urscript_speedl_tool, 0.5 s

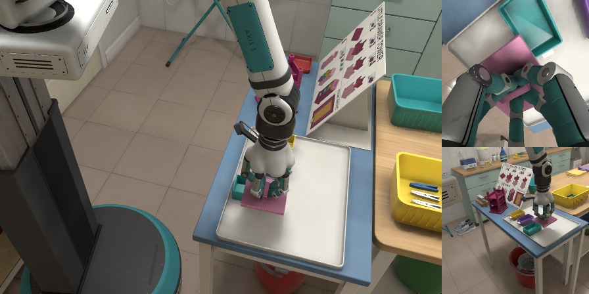R 125 719 578, 1 100 -1, 97 -1 -23, 12, tips 0 -9 141, 13 -8 143, 7 15 144, -8 15 144, -12 -8 143. Base. Camera 830, 2 71 70, 100 -3 0

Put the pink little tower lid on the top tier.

speedl(in_tool([0.240, 0.063, -0.093, -0.01, -0.01, -0.27]), a=5)
rq_move(255)
set_thumb([0.000, 0.000, 0.000])
set_index([0.000, 0.001, 0.002])
set_middle([0.000, 0.000, 0.000])
set_ring([0.000, 0.000, 0.000])
set_little([0.000, 0.000, 0.000])
set_base([0.000, 0.000, 0.000])
